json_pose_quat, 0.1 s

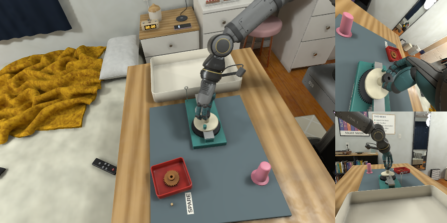R 581 51 109, 0 -1 -100, 63 78 -1, 22, tips 12 22 104, 21 56 105, 5 57 105. Base. Camera 669 484 634, 6 -66 -75, -99 7 -14
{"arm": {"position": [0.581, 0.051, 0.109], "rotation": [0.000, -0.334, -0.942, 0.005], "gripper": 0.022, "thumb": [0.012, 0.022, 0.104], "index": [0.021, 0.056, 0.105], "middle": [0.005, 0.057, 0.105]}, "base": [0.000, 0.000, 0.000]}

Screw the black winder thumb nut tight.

{"arm": {"position": [0.581, 0.051, 0.107], "rotation": [0.001, -0.571, -0.821, 0.005], "gripper": 0.007, "thumb": [0.013, 0.034, 0.101], "index": [0.020, 0.051, 0.104], "middle": [0.006, 0.052, 0.104]}}
